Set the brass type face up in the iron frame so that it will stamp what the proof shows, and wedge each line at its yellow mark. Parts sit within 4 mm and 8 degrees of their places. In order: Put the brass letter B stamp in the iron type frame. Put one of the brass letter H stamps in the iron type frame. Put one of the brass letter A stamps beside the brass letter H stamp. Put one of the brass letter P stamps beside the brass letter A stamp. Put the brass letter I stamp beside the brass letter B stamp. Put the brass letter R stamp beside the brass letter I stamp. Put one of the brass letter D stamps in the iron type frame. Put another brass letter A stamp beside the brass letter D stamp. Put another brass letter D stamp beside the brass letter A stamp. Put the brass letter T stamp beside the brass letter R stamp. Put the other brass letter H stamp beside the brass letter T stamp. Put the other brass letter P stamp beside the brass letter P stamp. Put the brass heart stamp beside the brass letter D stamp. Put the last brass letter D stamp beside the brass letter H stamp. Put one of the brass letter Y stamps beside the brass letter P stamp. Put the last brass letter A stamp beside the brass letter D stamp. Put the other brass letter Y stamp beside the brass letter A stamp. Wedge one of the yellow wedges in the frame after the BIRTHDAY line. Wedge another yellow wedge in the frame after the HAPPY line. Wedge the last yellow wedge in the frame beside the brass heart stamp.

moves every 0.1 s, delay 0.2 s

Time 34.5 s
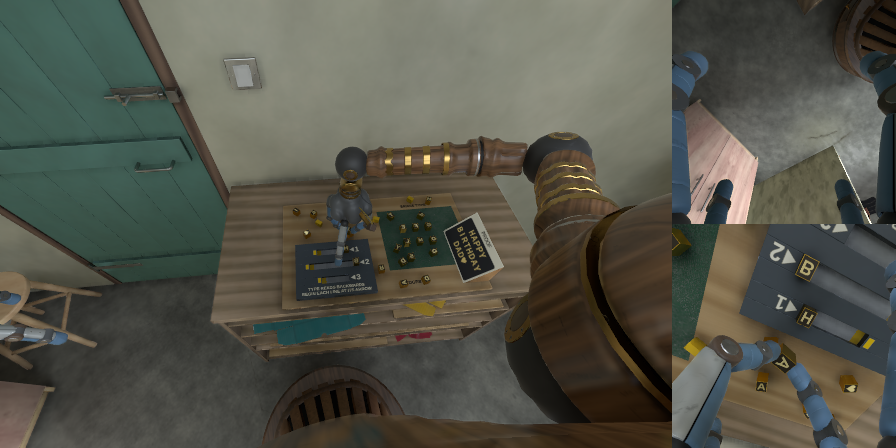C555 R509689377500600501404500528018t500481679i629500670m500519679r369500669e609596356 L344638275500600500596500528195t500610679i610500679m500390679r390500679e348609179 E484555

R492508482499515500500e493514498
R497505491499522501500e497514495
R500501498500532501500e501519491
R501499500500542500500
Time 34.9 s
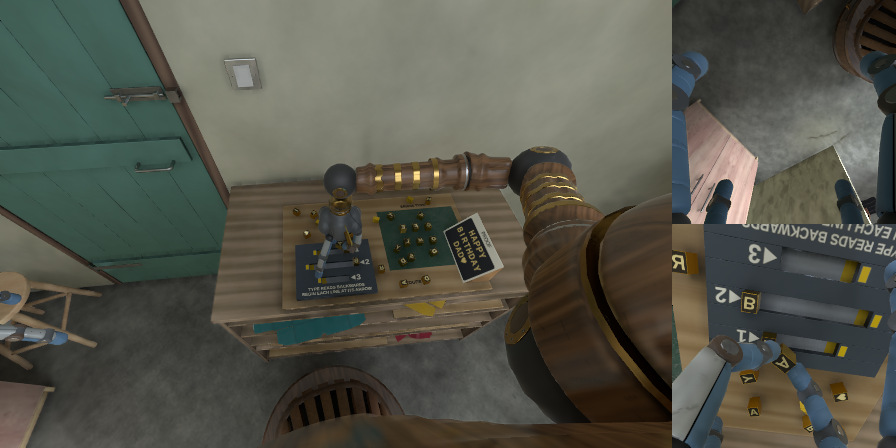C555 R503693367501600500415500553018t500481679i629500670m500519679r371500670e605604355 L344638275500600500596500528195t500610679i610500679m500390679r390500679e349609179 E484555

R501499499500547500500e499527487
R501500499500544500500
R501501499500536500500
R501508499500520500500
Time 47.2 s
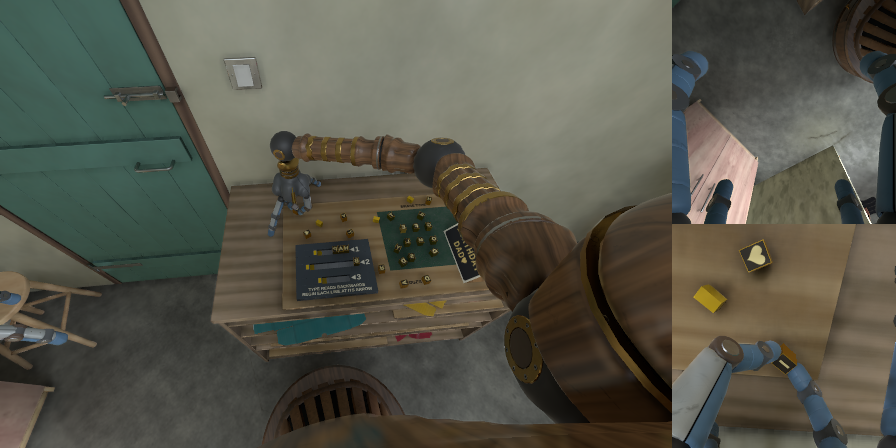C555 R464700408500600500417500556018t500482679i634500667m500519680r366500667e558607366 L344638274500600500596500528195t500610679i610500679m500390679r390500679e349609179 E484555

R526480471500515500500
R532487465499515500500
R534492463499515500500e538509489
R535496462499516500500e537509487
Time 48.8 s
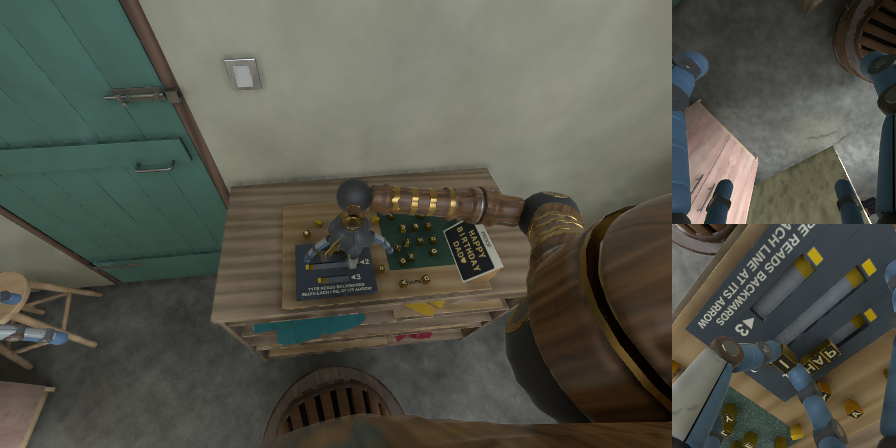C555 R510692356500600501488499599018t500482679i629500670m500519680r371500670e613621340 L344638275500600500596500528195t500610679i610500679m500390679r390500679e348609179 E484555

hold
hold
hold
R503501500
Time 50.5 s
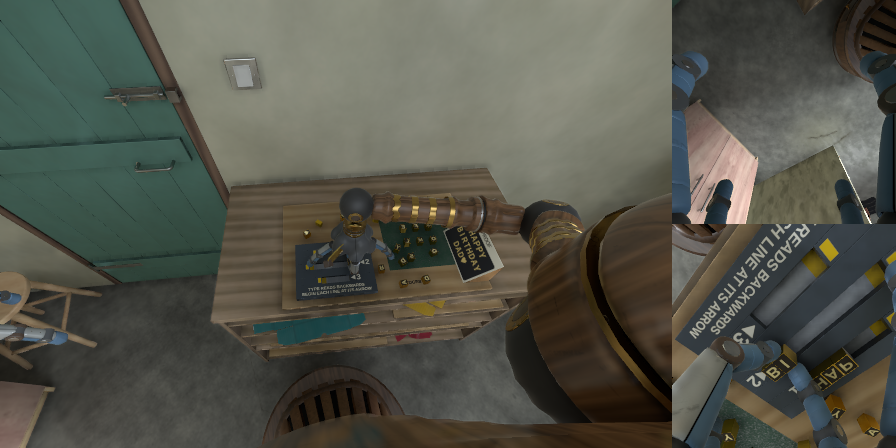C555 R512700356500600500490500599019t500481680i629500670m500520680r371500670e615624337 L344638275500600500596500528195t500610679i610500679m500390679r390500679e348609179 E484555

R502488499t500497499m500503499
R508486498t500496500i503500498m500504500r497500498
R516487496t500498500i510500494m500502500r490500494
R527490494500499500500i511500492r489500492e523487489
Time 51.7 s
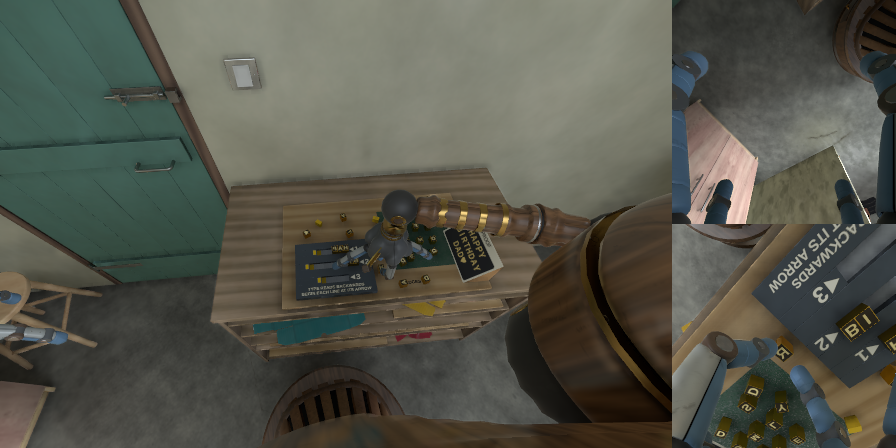C555 R536697351500600501488499599027t500476679i645500658m500524679r355500658e636615322 L344638275500600500596500528195t500610679i610500679m500390679r390500679e348609180 E484555

hold
R501507499
R501513499t500504500m500496500
R501513500t500506500m500494500
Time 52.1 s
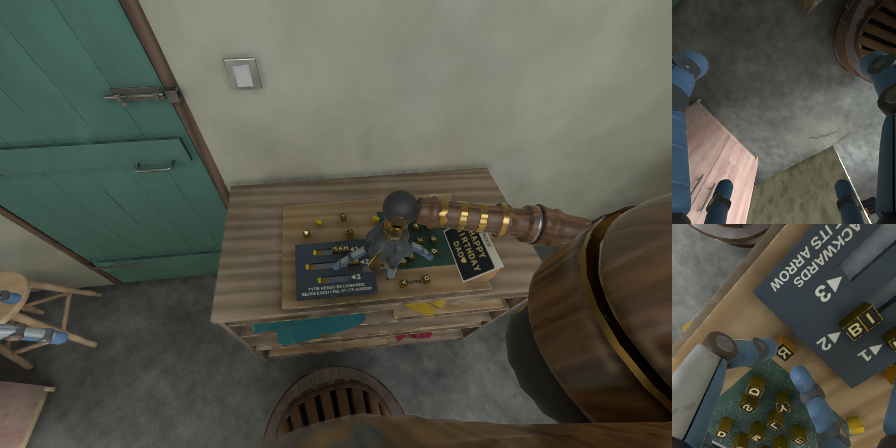C555 R537697351500600501488499599027t500476679i646500657m500524679r354500658e636615322 L344638275500600500596500528195t500610679i610500679m500390679r390500679e348609180 E484555

R500509500500500500500m500494499
R500505499t500506499m500493499
Rt500503498m500496498
Rt500505497i496500504m500493496r505500504
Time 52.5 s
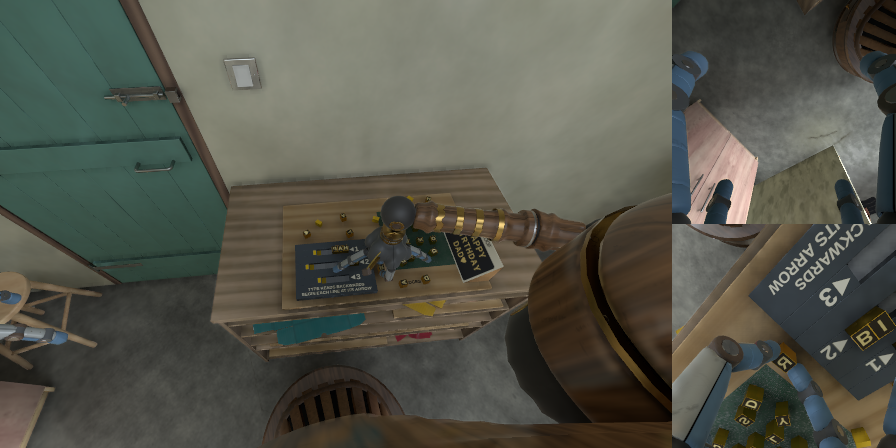C555 R537702351500600500488500599019t500481680i646500657m500520680r354500658e635617321 L344638275500600500596500528195t500610679i610500679m500390679r390500679e348609180 E484555

Rt500504497i494500505r507500506
Ri492500506r508500506
Ri492500506m500494497r507500506
R501497499i492500506r507500505
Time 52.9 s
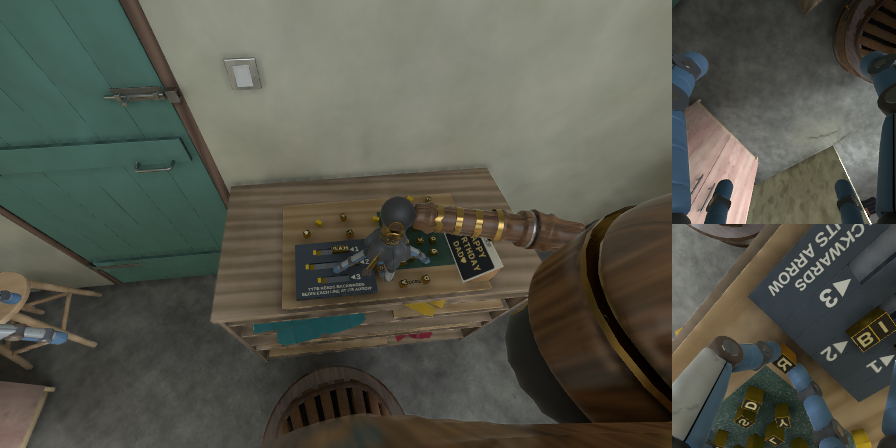C555 R537703351500600500488500599018t500481679i642500661m500519679r359500661e635618321 L344638275500600500596500528195t500610679i610500679m500390679r390500679e348609180 E484555

R501493499r507500505
R498485500500497500500i494500504r506500504
R492477501500492500500
R483474502500487500500i497500502r503500502e489484526
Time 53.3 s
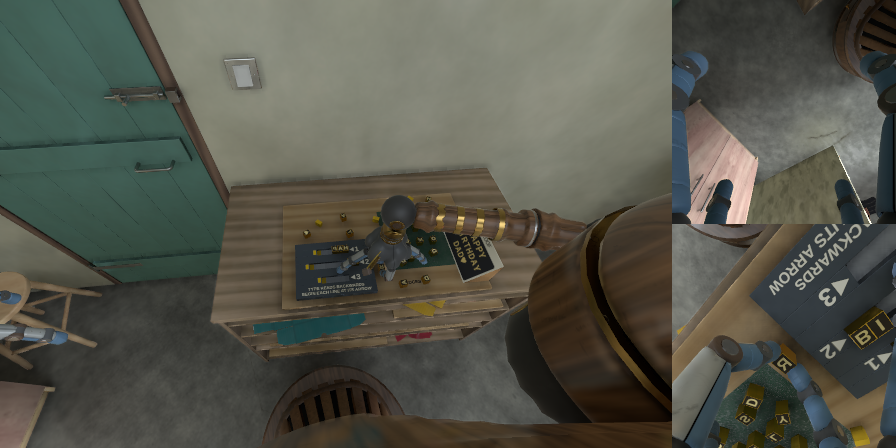C555 R536701351500600500487500599018t500481679i633500667m500519679r367500668e635617321 L344638275500600500596500528195t500610679i610500679m500390679r390500679e348609180 E484555

R474478503500483500500
R466485505500481500500
R461491506500481500500
R461497505500481500500
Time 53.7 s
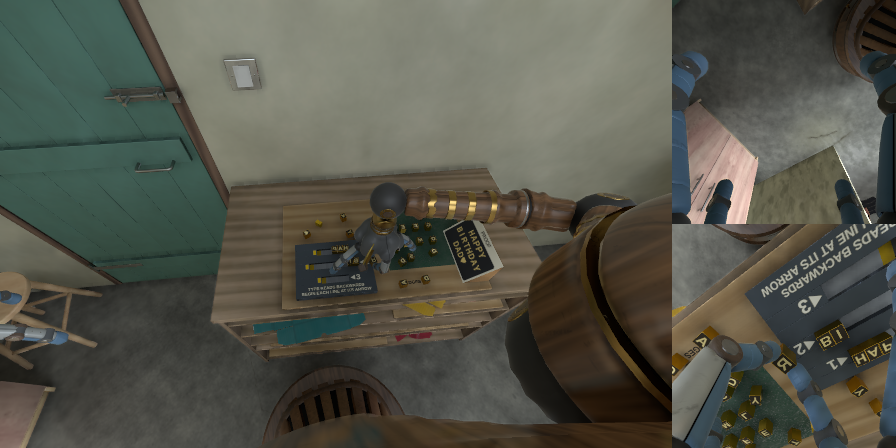C555 R527691353500600500466500594018t500481679i630500670m500519679r370500670e631612331 L344638275500600500596500528195t500610679i610500679m500390679r390500679e348609180 E484555

R464501504500481500500
R471505503500483501500e472496523
R481507503500485501500
R490506501500482501500
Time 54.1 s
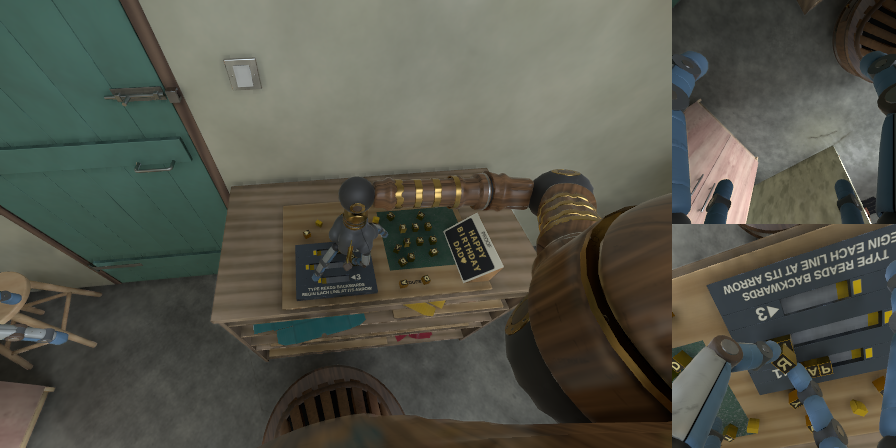C555 R511691355501600500440501580018t500481679i630500670m500519679r371500670e615610346 L344638275500600500596500528195t500610679i610500679m500390679r390500679e348609179 E484555

R497503500500473501500
R501500499501463501500
R502499499500456501500e496471514
R501499500500452500500
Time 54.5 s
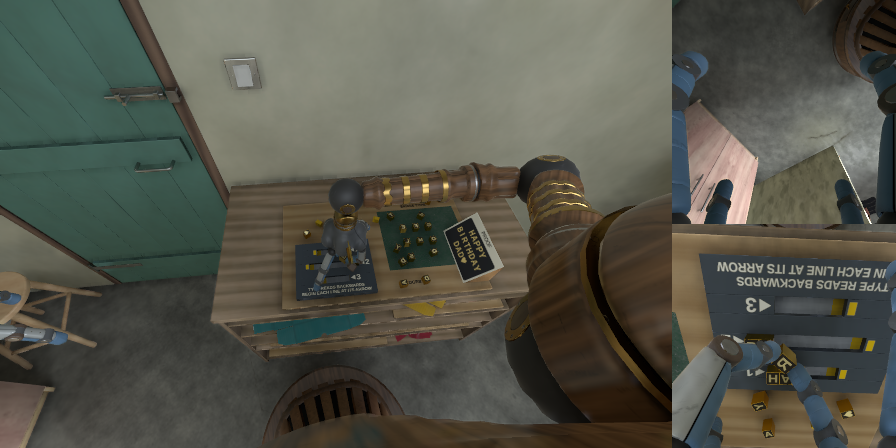C555 R506693356500600500416500554018t500481679i630500670m500519679r371500670e609607352 L344638275500600500596500528195t500610679i610500679m500390679r390500679e348609179 E484555

R501499500500450500500
R501499499500450500500e491469514
R502499499500450500500
R501498499500450500500
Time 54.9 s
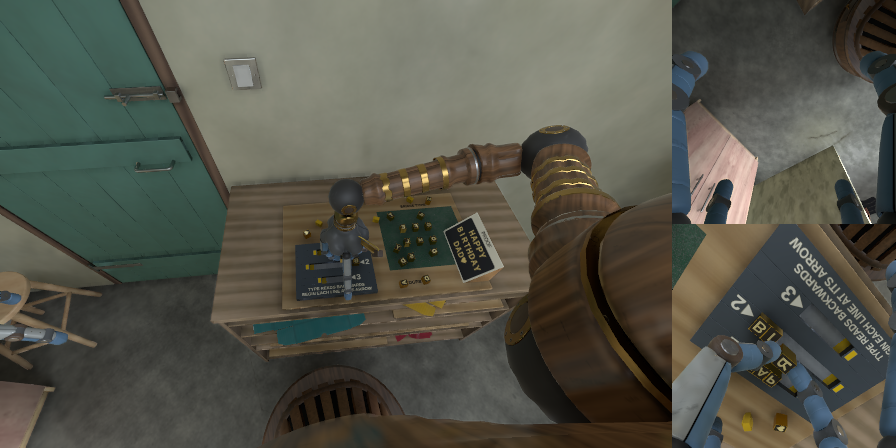C555 R506693355500600500402500482018t500481679i630500670m500519679r371500670e606594358 L344638275500600500596500528195t500610679i610500679m500390679r390500679e348609179 E484555

R501499500500450500500
R502499500499450500500e488472510
R502499499499450500500
R501499499500453500500
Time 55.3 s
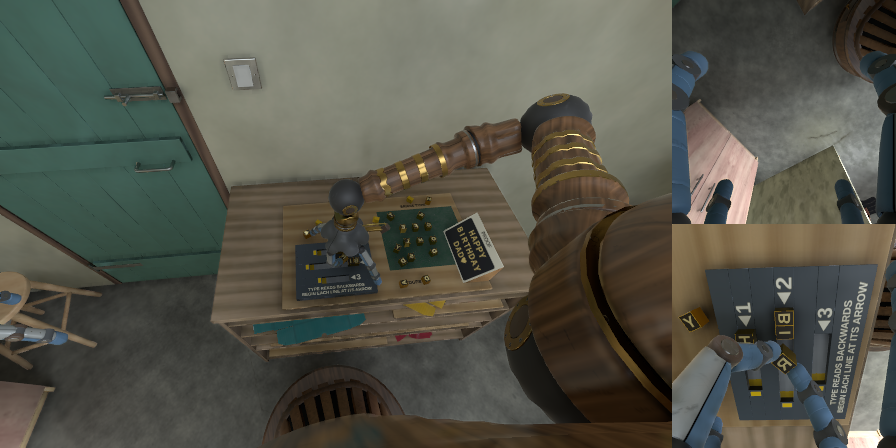C555 R506693355500600500442500418018t500481679i630500670m500519679r371500670e601581363 L344638275500600500596500528195t500610679i610500679m500390679r390500679e348609179 E484555

R501499499500460501500e489479506
R501503500500472501500
R501511500500488500500
R501513499
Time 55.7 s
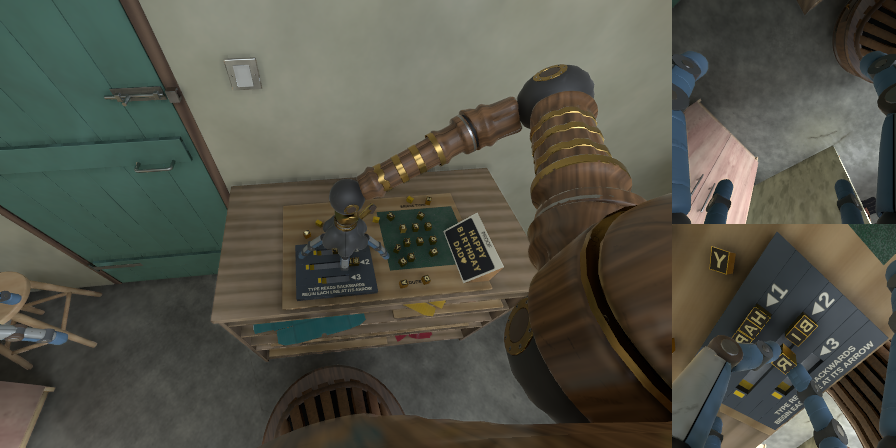C555 R506693355500600500505500400018t500481679i630500670m500519679r371500670e596571367 L344638275500600500596500528195t500610679i610500679m500390679r390500679e349609179 E484555

hold
R502501499
hold
hold
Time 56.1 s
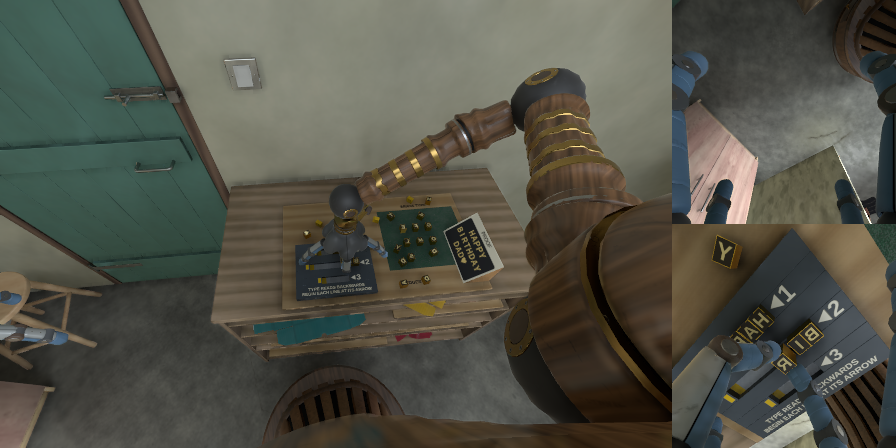C555 R506697355500600500510500401018t500481679i630500670m500519679r371500670e594572367 L344638275500600500596500528195t500610679i610500679m500390679r390500679e348609179 E484555

R502501499
R503503499
R503505499
R503506499
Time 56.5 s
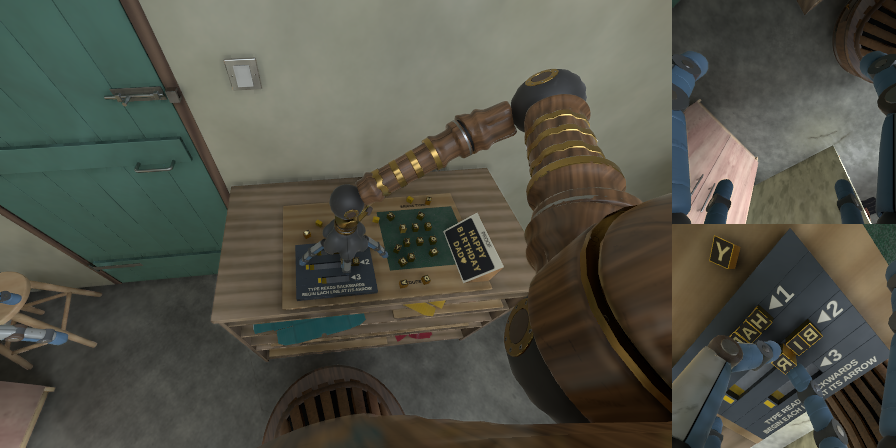C555 R507698355500600500510500401018t500481679i630500670m500519679r371500670e595572367 L344638275500600500596500528195t500610679i610500679m500390679r390500679e349609179 E484555

R503504500
R503502500
hold
hold
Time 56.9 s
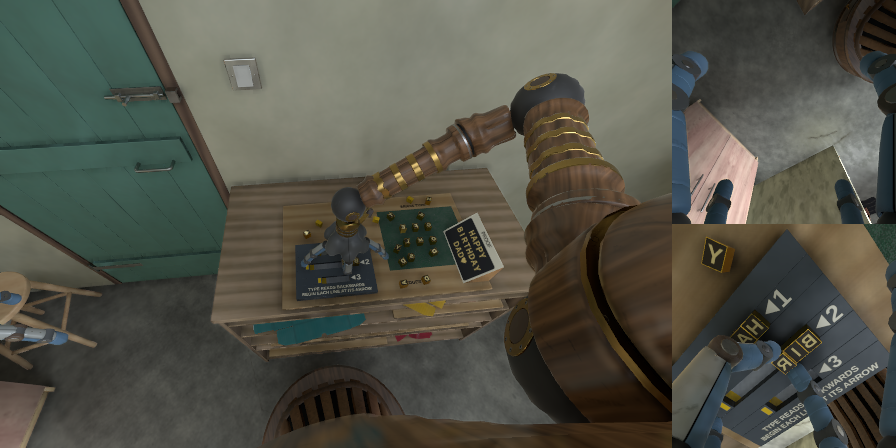C555 R508700355500600500510500401018t500481679i630500670m500519679r371500670e595574367 L344638275500600500596500528195t500610679i610500679m500390679r390500679e348609179 E484555

hold
R501500499t500502499m500497499
R501501499t500499500m500499500
R501500499m500501500
R501497500t500498500m500502500
R501492500t500498499m500502499
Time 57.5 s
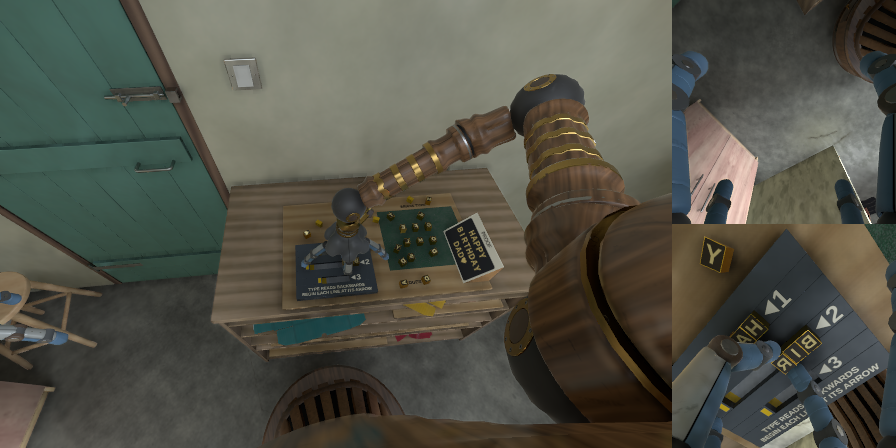C555 R508701355500600500510500401019t500481679i630500670m500520680r371500670e595575367 L344638275500600500596500528195t500610679i610500679m500390679r390500679e349609179 E484555

R502488499t500497500m500503500
R506487498500505500500i505500497m500503500r495500497
R511488497500511500500i510500493m500502500r490500493
R518490496500514500500i512500491r487500491
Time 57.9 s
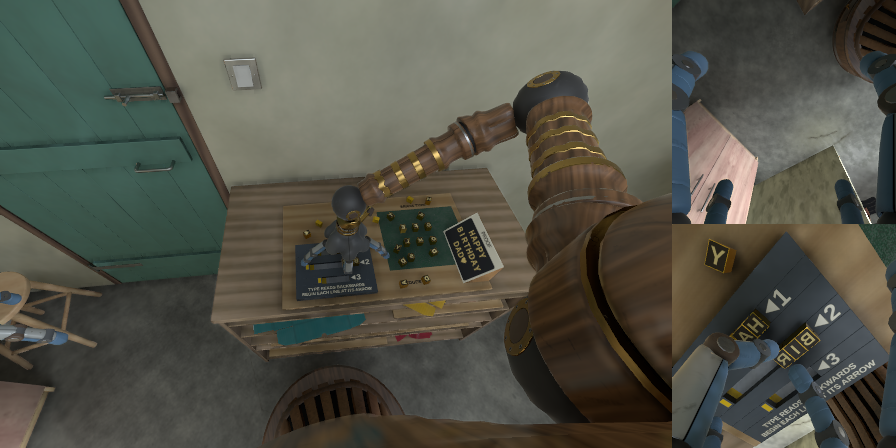C555 R508698355500600500510500401023t500478679i630500670m500521679r371500670e596572366 L344638275500600500596500528195t500610679i610500679m500390679r390500679e349609179 E484555

R524492494500516500500i511500492r489500492
R529495494500517500500i508500494r493500494
R531497493500518500500
R531499493500518500500i502500498r498500498e529499483
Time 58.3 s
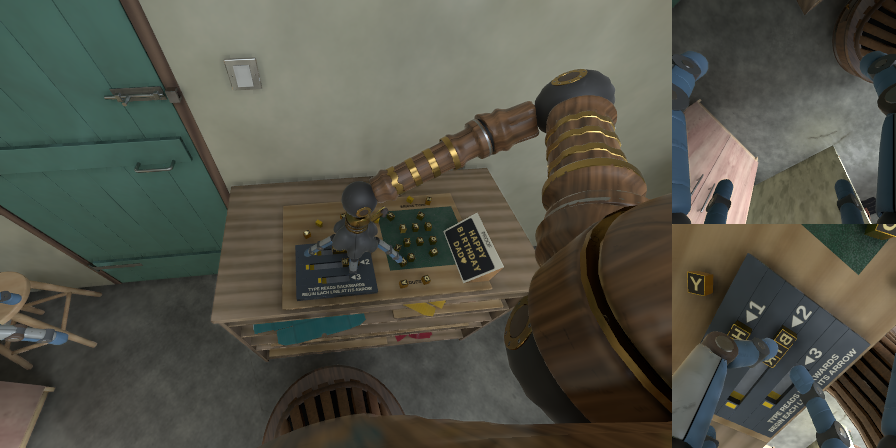C555 R515693354500600500490500401027t500477679i641500662m500523679r358500661e605571363 L344638275500600500596500528195t500610679i610500679m500390679r390500679e349609179 E484555

R531500493500517500500r498500498
R532500492500517500500i502500498
R532500493500517500500i504500497
R531500493500517500500
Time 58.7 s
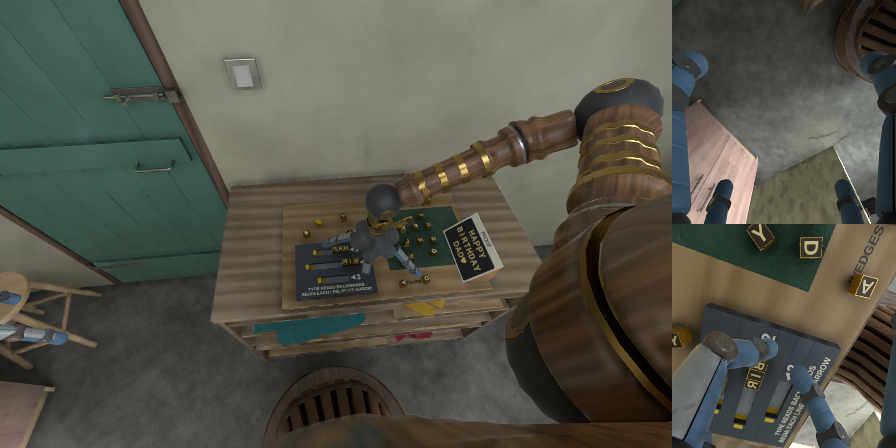C555 R526692351500600500466500406027t500477679i644500659m500523679r355500659e619571354 L344638275500600500596500528195t500610679i610500679m500390679r390500679e348609179 E484555

R531500493500517500500i502500498
R531500493500517500500
R532500493500518499500
R532500493500518499500
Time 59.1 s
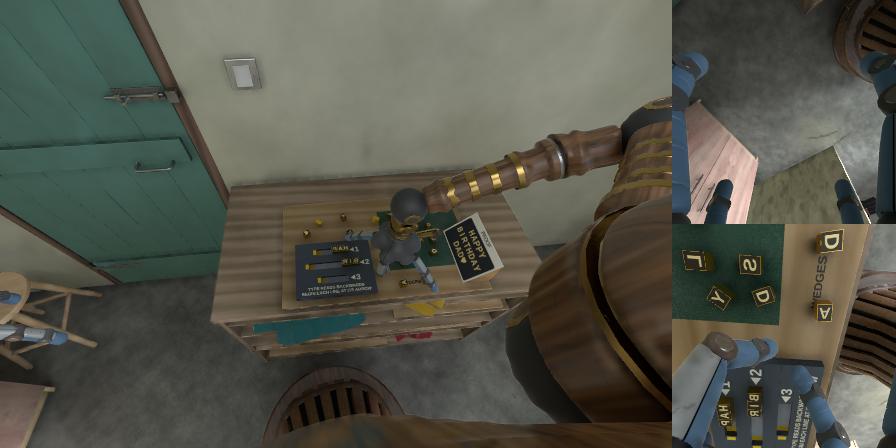C555 R541692348499600500440500420027t500477679i646500657m500523679r354500657e633571343 L344638275500600500596500528195t500610679i610500679m500390679r390500679e348609179 E484555

R531499493500517500500
R531500493500517500500
R531502493500517500500
R529505493500517500500
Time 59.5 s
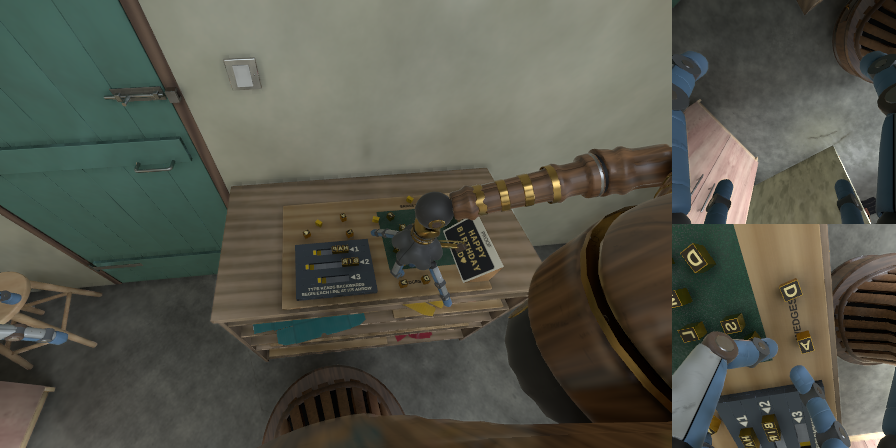C555 R555692345500600500420500440027t500477679i646500657m500523679r354500657e645571329 L344638275500600500596500528195t500610679i610500679m500390679r390500679e348609179 E484555

R526507494500517500500
R519509495500515499500
R512509497500512499500
R506506498500507500500
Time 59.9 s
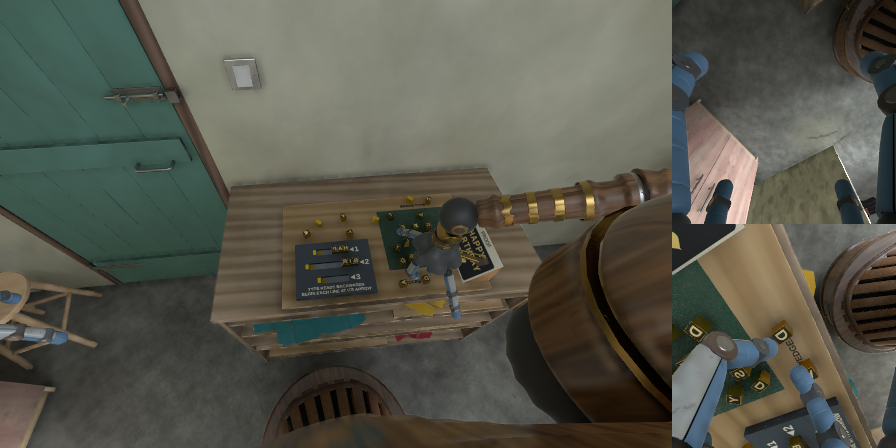C555 R568694343499600500407500463027t500477679i646500657m500523679r354500657e654572315 L344638275500600500596500528195t500610679i610500679m500390679r390500679e348609180 E484555

hold
hold
hold
hold
